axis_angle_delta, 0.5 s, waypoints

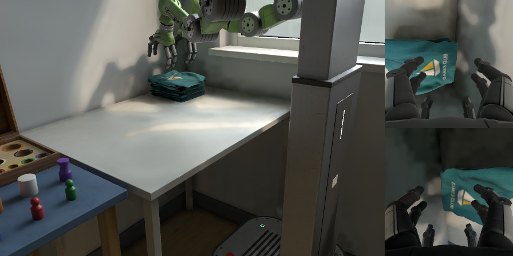R 668 -194 176, 39 13 -91, -92 -1 -40, 98, tips 18 -57 147, 18 57 147, -18 57 147, -18 -57 147. L 667 -65 177, 40 -12 -91, 92 1 40, 98, tips 18 57 147, 18 -57 147, -18 -57 147, -18 57 147. Base. Camera -484 1065 455, 61 -71 -36, -76 -65 -3

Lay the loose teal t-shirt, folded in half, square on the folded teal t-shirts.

right position: -4.9 0.0 2.0; rotation: -0.17 -0.98 0.07 0.3; gripper: 12.6; thumb: 0.0 -1.7 0.0; index: 0.0 1.7 0.0; middle: 0.0 1.7 0.0; ring: 0.0 -1.7 0.0
left position: -5.0 0.0 2.0; rotation: 0.00 -1.00 0.09 0.3; gripper: 12.6; thumb: 0.0 1.6 0.0; index: 0.0 -1.7 -0.1; middle: 0.0 -1.7 -0.1; ring: 0.0 1.7 -0.1
base: 0.0 0.0 0.0
